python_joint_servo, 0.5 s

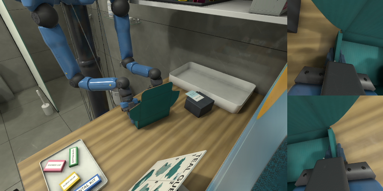R joints -32 5 99 -21 -80 41, 523 -31 25, 53 -8 -85, -17 -99 -1, 15. L joints -3 2 103 3 -74 -6, 554 175 21, 51 -9 -85, -16 -99 1, 15. Torso joints 771. Base. Camera 1010 -358 668, -61 50 -62, 63 77 0
right.servo_j([-0.554, 0.087, 1.735, -0.361, -1.390, 0.713])
right.gripper.move(0.015)
left.servo_j([-0.058, 0.027, 1.801, 0.059, -1.288, -0.096])
left.gripper.move(0.015)
torso.move(0.771)
base.move(0.000, 0.000, 0.000)

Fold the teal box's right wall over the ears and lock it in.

right.servo_j([-0.556, 0.092, 1.659, -0.373, -1.342, 0.736])
right.gripper.move(0.030)
left.servo_j([-0.056, 0.033, 1.795, 0.066, -1.286, -0.101])
left.gripper.move(0.013)
torso.move(0.769)
